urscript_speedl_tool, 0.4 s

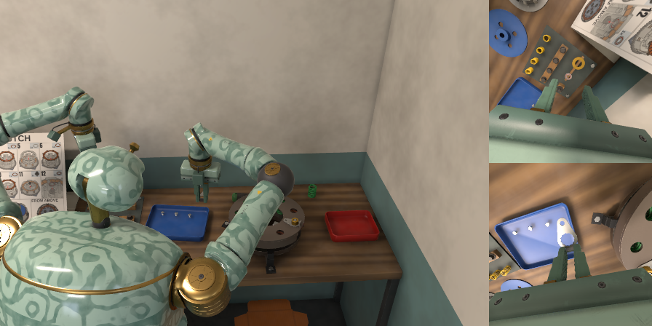R -116 874 1134, 0 100 -2, 99 0 -13, 13. L -459 791 1183, 0 100 1, -45 0 89, 44. Base. Camera 991, 1 55 84, 100 -2 0

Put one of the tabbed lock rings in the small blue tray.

speedl(in_tool([-0.024, -0.053, 0.126, 0.00, 0.00, -0.07]), a=5) # right
rq_move(255) # right
speedl(in_tool([0.000, 0.000, 0.000, 0.00, 0.00, 0.00]), a=5) # left
rq_move(153) # left
set_base([0.000, 0.000, 0.000])
